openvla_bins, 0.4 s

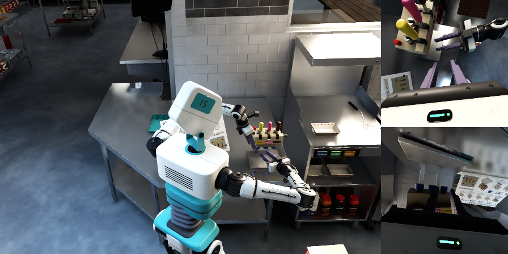R 448 163 2011, -36 -35 87, -93 24 -28, 35. L 350 98 1894, 39 68 62, 34 52 -78, 40. Base. Camera 1397, -4 -83 -56

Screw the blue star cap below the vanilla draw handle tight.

133 128 112 128 128 128 70 128 128 128 128 128 128 79 128 128 128
